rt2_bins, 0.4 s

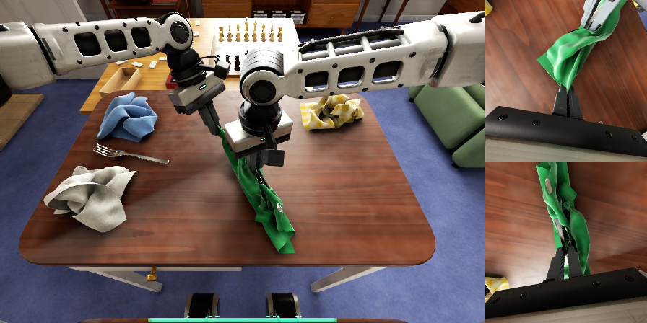R 385 -27 872, 1 1 -100, -43 90 0, 9. L 484 65 875, -25 -31 -92, -77 64 0, 2. Base. Head 0 54. Camera 113 0 1260, 58 0 -81, 0 -100 0

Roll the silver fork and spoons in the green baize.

0 128 128 128 128 128 128 255 122 135 129 126 131 154 255 128 128 128 128 128
